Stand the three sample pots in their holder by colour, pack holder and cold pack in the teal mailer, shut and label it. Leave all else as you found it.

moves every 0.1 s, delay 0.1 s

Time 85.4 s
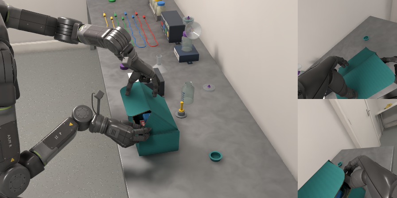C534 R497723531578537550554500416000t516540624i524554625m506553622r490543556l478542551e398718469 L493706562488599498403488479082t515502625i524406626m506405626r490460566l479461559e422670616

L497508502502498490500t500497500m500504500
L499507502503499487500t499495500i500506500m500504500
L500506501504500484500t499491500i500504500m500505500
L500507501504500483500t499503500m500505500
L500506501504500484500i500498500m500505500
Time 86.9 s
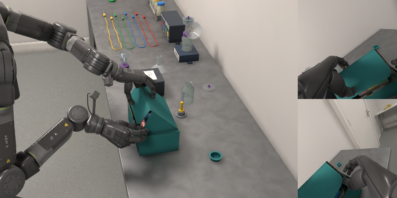C534 R494722529578537550554500416016t515531624i524562626m506561624r490541558l478540553e395717466 L495711563528596507407529478062t515492625i524415626m506416625r490459562l478460556e415679621

Rm500502501r500499503l501499506 Li499505500m500505500
Rr500498503 Lt500494500
Rr500498503l500499504 Lr500500499
R499498500r500499503l500500502 L500500501r500500498l500500498
R498497499 L501501502500501500500t500497500i500502500m500503500
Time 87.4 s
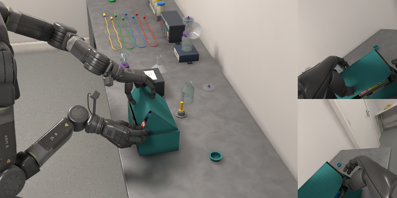C534 R494722529578537550554500416017t515530625i524563626m506563625r490539564l478539559e395717466 L495711563528596506407529478058t515491625i523417626m506418625r490459561l478460555e415679621

R493496497 L502501503t500498500m500502500
R487496494r500501501 Lt500499500i500501500m500501500l501500500
R482497489r500501501 L501501502500500499500t500494500i500503500m500503500r500500501l501500501
R480496482r500501501 L500502502501500497500
R484493473500496500500t500495500i499505500m500505500e487485462 L500503502501500493500t500492500i500504500l500500501
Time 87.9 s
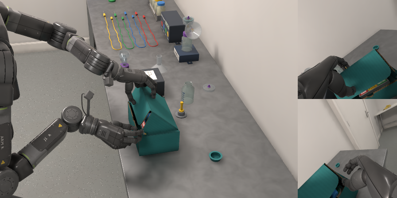C534 R488721524578537550554500416017t515530625i524563626m506563625r490540565l478539559e389715461 L495711563530595507407531480057t515491625i524419626m506419625r490459560l479460554e414679622

R493489466500491500500t500489500i499511500m500511500r500500501e498475444 L499505502502500490500m500504499
R501485460500485500500t500485500i500516500m500516500e508462429 L500507502503499488500t499493499i500504499
R507483457500482500500t500483500i500517500m500517500 L500508501503499487500t499493499m500504499
R509483456500480500500e506442430 L501507501502500488500t499492499i500503499
R510483459500481500500e497443446 L501505501501500491500i500503500m500503500
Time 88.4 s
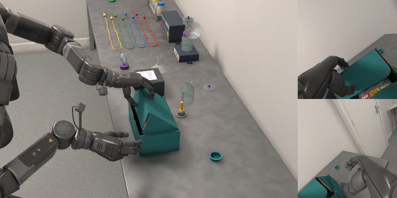C534 R487714504563537568573500432056t515512625i524582626m506582625r490540566l478539559e391695428 L496714563548587511415549481049t515487624i524423625m506423624r490459561l478460555e411684622

R508485466500484500500e491455465 L501503502501500495500t500492499i500503500m500503500
R505488477500489499500e490472481 Li500503500
R503493487499493499500e492486492 Lt500492500i500503500m500503500r500500499l500500499
Lr500500498
Lt500496500i500502500
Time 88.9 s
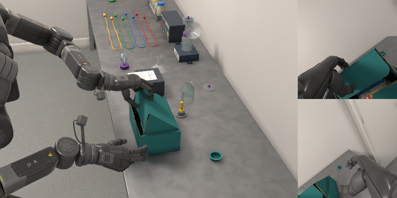C534 R489709494549537579585500447060t515510625i524584626m506584625r490540566l478539559e388680417 L496714563551585512417553482045t514485624i524425625m506425625r490459560l478460554e410685622

Lt500497500m500501500r499500500
Lt500498500i500501500r500500501l501500501
Lt500499500r500500502l501500502
R501499501 Lr500500503
Li499500500m501500500r500501503l500501502
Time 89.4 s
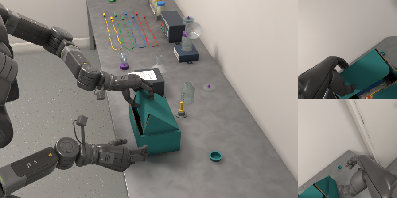C534 R489709494550537578585500447060t515510625i524584626m506584625r490540566l478539559e388681418 L496714563551585512417553482046t515486624i524425625m506425625r490459561l479460556e410685622

L501503502500500498500l500501502
L501506502501500495500t500499500
L499510501501500491500r500500502
L497513500502500488500i501500500r500500501
L496513500502501489500t500499500i501500500
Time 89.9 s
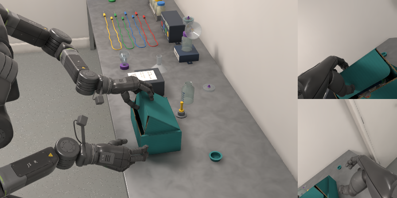C534 R489709494550537578585500447060t515510625i524584626m506584625r490540566l478539559e388681418 L495717563560579513423562483047t514486624i523424625m507424625r490459564l479461557e408688621

L497511500502501492500t501500500i499500500m499500500r500500499
L497506501500500499500t500501500i499499500m500499500
L497503501498500505500t500502500i499498500m500498500e502497502
L496500503497500512500t500503500i500498500m500498500
L494500503497500516500t500505500i500495500m500496500
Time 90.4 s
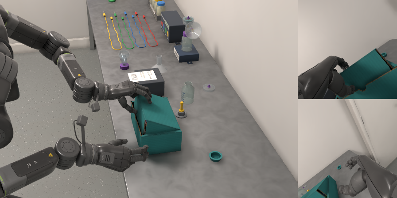C534 R489709494550537578585500447060t515510625i524584626m506584625r490540566l478539559e388681418 L493720563559580513422561483053t515489624i523421625m507421625r490459563l479461557e407689622

L492501502496500518500t500510500i500489500m500489500r500500501l500500501
L490503501496500519500t500508500i501487500m500487500r500500502
L490505501496500517500i501490499m499489499l500500502
L491507500497500514500t500501500i501495499r500500502e504495500
L491511500498500509500e501499499
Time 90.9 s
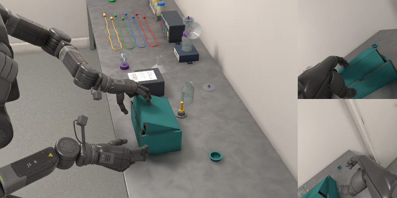C534 R489709494550537578585500447060t515510625i524584626m506584625r490540566l478539559e388681418 L488722562534594507408535480079t514497624i524404624m507403624r490460565l478461559e408686623

L491514499i500502500m499502500e498504499
L491516499i499504501m499505501e495507498
L492513499i499505501m500506501
L494511500i499506501m500507501
L496510500i500505501m500507501
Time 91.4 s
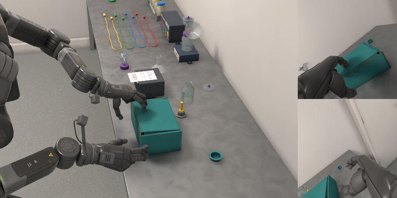C534 R489709494550538578585500447060t515510625i524584626m506584625r490540566l478539559e388681418 L484728561531595507407532480076t514497625i524407625m506405625r490460566l478461560e406688623

L498506501i500504501m500507501
Li500502500m500507500
L500501501i500500499
Li500499500m500506500
Li500499500
L500498501m501506500
L500491501
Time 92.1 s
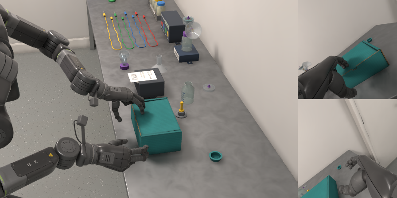C534 R489709494550537578585500447060t515510625i524584626m506584625r490540566l478539559e388681418 L483729561531595507407532480073t514497625i524410625m506408625r490460566l478461560e405689623

L500483503t501496500i500504500
L499477508t501491500i500509500m500506500
L497479517500500498500t500489500i500512500m500510500e498491516
L493488531501500495500t500489500i500512500m500512500e487492527
L490498543502499492500t500490500i500512500m500512500e476495534
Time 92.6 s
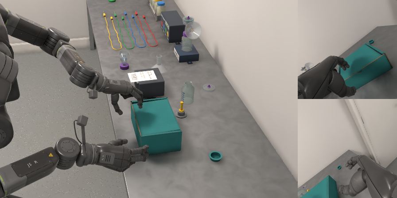C534 R489709494550537578585500447060t515510625i524584626m506584625r490540566l478539559e388681418 L482721566532594507408533480053t515488625i524420625m507421625r490460566l478461560e404686629

L488503551502499491500t500490500i500511500m500507500e467496538
L488504553502500491500t500490500i500505500m500505500e462496538
L488503554502500491500t500501500m500501500e460494536
L488503554502500491500t500495499i500504499m500506499r500500499l501500499e459492533
L488504553502500491500t500497500i500502500m500502500r500500501l501500500e458490530
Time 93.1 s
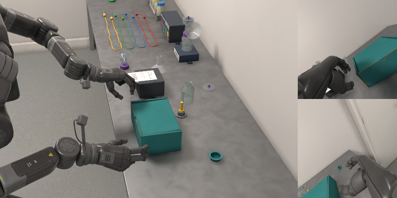C534 R489709494550537578585500447060t515510625i524584626m506584625r490540566l478539559e388681418 L477722591547588511414548481033t515478625i524430626m507430625r490460566l478461560e385683648

L488505553502500491500t500493499i500503499m500503499r499500500e458490526
L488504554501500490500t500500501i500500501m500499500r500500501e459489522
L488504553501500491500t500499500e460489519
L489503550502500492500t500501500i500499500e465489514
L490504542502500493500e472492509
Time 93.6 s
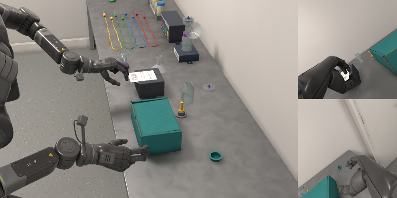C534 R489709494550537578585500447060t515510625i524584626m506584625r490540566l478539559e388681417 L471724618560579513423561483026t515474625i524433626m507433625r490460566l479461559e365677658

L493503531501499494500e481495506
L496502518
L500500509500500498500
hold
hold
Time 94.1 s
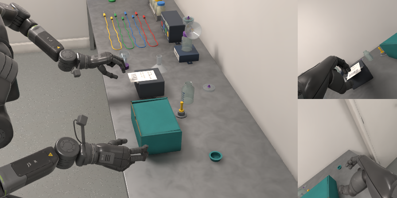C534 R489709494550537578585499447060t515510625i524584626m506584625r490540566l478539559e388681417 L468725629566574514428567484026t515474624i524433625m507433625r490460566l479461560e359676660

L500500500
hold
hold
L501500500
hold
L502500500
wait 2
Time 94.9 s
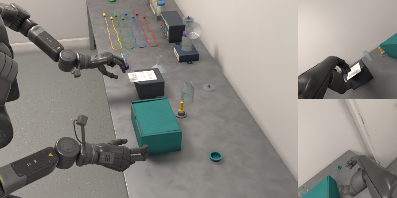C534 R489709494550538578585500447060t515510625i524584626m506584625r490540566l478539559e388681417 L469725629566574514428567484026t515474624i524433625m507433625r490460566l479461560e359676660

hold
L506504502
L513509503
L520513505500499501500
L523514505
L523510505
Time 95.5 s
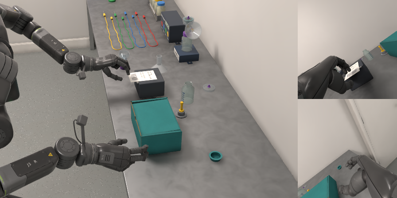C534 R489709494550538578585500447060t515510625i524584626m506584625r490540566l478539559e388681417 L475729630565575515427567483027t515474624i524433625m507433625r490460566l479461560e365679658

L521506505
L518502505
L515500504t500497500i500501500m500502500e512499497
L508498502t500495500i500504500m500504500
L501498501i500506500
